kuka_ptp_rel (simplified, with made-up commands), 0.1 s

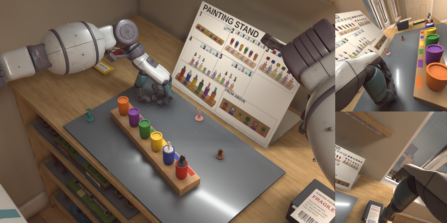R joints 105 55 -92 115 54 -74 72, 705 -207 400, 12 1 -99, 99 -10 12, 119, tips 21 -14 152, 30 130 154, 6 130 155. L joints 44 42 -34 67 89 -71 -54, 702 356 9, -16 -14 -98, -56 83 -3, 8, tips 24 -36 133, 26 -75 135, 9 -54 87. Torso joints 561. Camera 55 -473 997, 46 55 -70, 76 -64 0

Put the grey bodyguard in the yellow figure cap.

L: PTP_REL {A1 0.00, A2 0.06, A3 0.02, A4 0.14, A5 0.00, A6 -0.05, A7 0.12}
L: GRIP(5.7)
